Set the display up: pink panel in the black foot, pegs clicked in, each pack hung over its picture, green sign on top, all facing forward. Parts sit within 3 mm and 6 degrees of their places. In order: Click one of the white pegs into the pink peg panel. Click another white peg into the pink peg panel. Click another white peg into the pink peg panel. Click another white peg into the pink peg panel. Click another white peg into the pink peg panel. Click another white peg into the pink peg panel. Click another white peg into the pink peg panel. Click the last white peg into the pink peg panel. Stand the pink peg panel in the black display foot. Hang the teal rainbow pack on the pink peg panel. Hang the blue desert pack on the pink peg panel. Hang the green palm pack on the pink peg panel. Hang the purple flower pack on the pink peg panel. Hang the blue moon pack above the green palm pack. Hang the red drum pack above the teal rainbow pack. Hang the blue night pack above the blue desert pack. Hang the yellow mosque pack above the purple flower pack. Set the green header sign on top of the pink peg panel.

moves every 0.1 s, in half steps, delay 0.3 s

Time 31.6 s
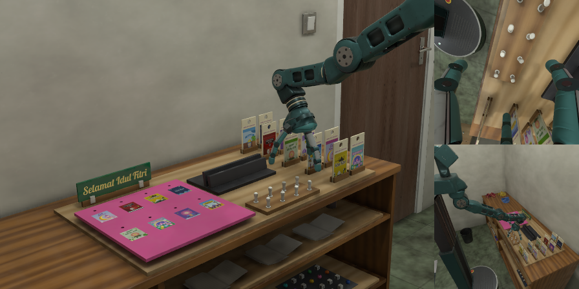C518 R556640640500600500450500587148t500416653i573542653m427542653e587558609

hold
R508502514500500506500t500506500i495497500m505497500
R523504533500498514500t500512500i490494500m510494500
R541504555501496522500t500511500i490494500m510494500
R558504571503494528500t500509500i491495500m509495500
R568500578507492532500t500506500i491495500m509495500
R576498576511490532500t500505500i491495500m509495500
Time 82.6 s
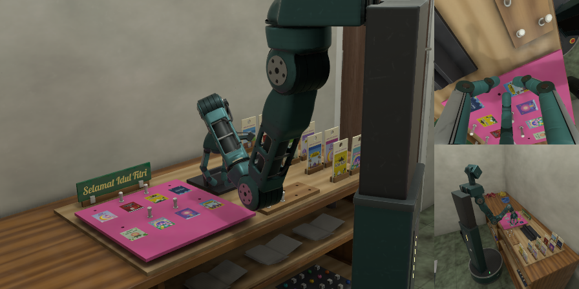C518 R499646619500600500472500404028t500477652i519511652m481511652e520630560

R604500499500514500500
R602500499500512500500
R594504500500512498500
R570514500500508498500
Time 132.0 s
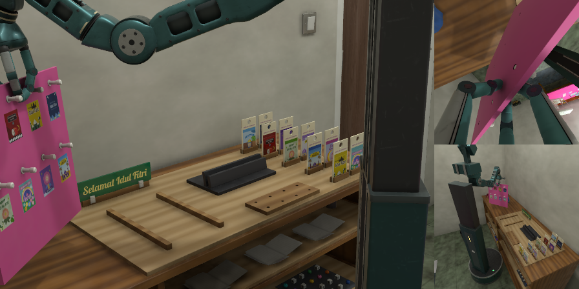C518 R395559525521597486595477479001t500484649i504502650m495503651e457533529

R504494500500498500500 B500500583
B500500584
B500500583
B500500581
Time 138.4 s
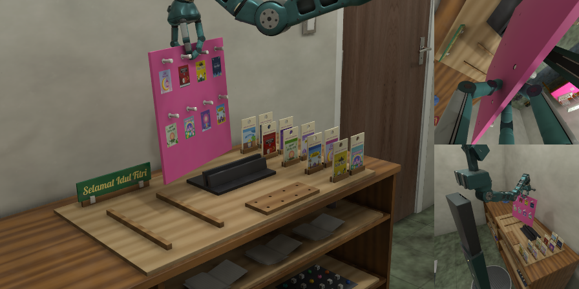C518 R479559647514597479579477444001t500484649i504502650m495503651e536533623

B500500461
B500500467
B500500475
R500494496 B500500482
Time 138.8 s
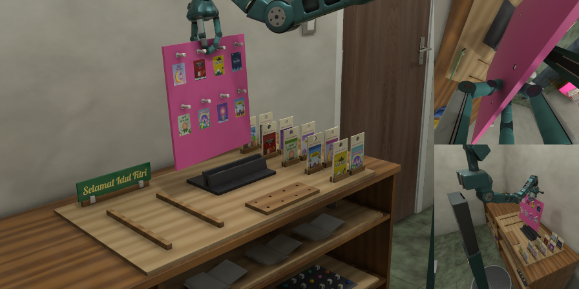C518 R491559668510597478570477433001t500484649i504502650m495503651e544533637

B500500489
hold
hold
hold
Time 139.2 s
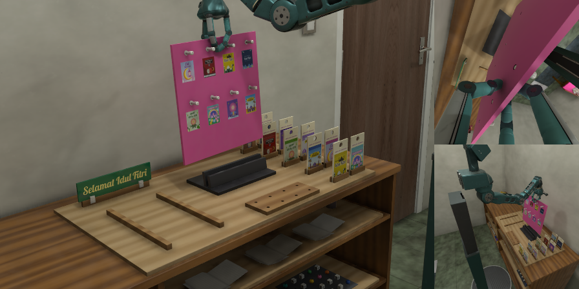C518 R497559677509597477565477428001t500484649i504502650m495503651e548533643

hold
hold
hold
R504500502498502498500
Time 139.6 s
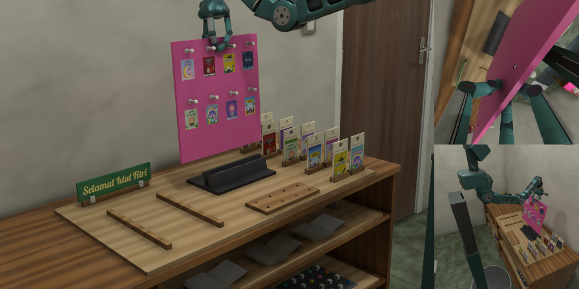C518 R497559677509597477565477428001t500484649i504502650m495503651e549533644

R506506504498502494500
R506508506496504492500
R506508506496504492500
R506508508496504494500
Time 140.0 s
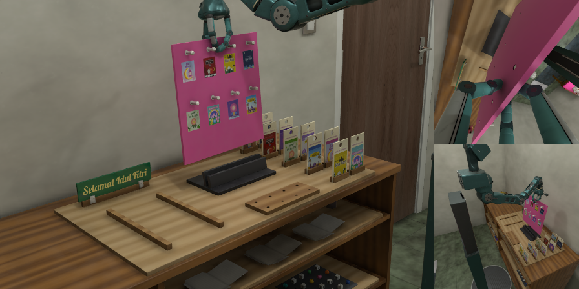C518 R498560678510597476564475427001t500484649i504502650m495503651e549533644

R508508508498502494500
R508508506498502494500
R506506504498504494500
R504502502498502496500
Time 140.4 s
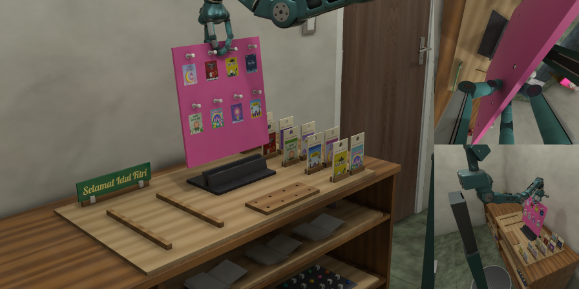C518 R499562679514595473561470426001t500484649i504502650m495503651e549531645

hold
R502494500
hold
hold
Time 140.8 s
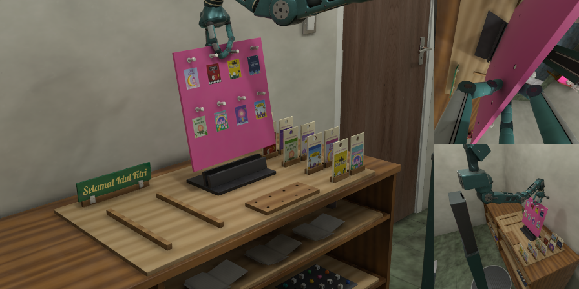C518 R500565680517594471559467426001t500484649i504502650m495503651e549529645

hold
R504502496500500498500
R506510494
R504514494
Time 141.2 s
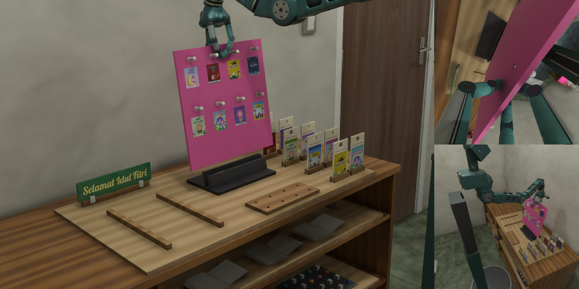C518 R500564680517594472559467426001t500484649i504502650m495503651e549529646

R504514496
R504512498
R502508498
R500502500
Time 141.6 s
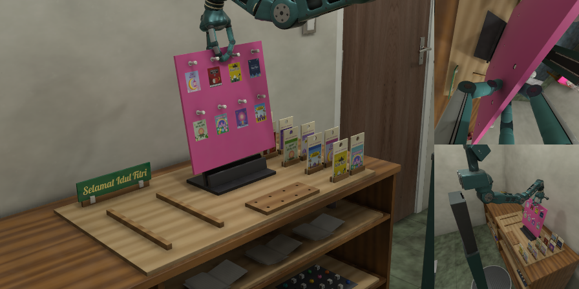C518 R500568679518594472559467426001t500484649i504502650m495503651e549531645

R498500502
R496500506
R496500506
R498500502
